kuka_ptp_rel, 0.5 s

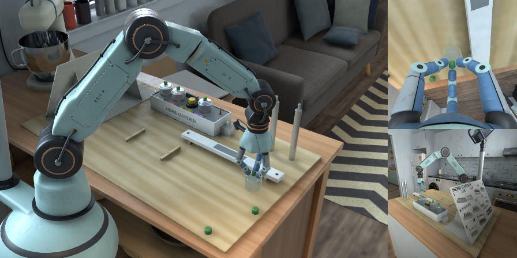R joints 43 29 95 7 50 2, 376 -356 71, 1 -1 -100, 66 -75 1, 19, tips 0 -17 146, 14 8 147, -16 9 147. Torso joints 280. Base. Camera -557 -840 889, 67 51 -54, 60 -80 0

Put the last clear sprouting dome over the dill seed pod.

PTP_REL {A1 -0.02, A2 0.04, A3 0.16, A4 0.02, A5 -0.19, A6 -0.01}
GRIP(0.0)
SET_thumb({thumb_x 0.0, thumb_y 1.8, thumb_z 0.2})
SET_index({index_x -3.4, index_y -2.3, index_z -0.4})
SET_middle({middle_x 4.1, middle_y -2.2, middle_z 0.3})
